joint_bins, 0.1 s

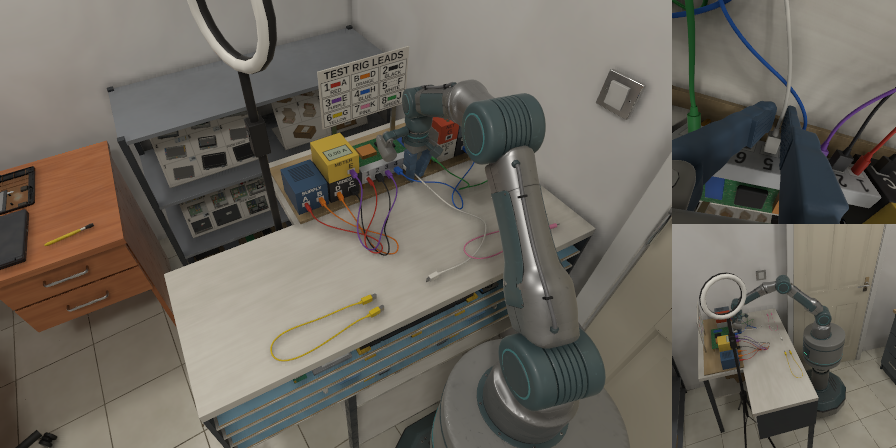R joints 14 41 78 0 59 -14, 667 -158 51, 3 0 -100, 1 100 0, 11. Torso joints 90. Base. Camera -101 427 873, 63 -27 -73, -45 -89 -6

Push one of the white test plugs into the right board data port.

128 128 128 128 128 128 32 128 128 128 128
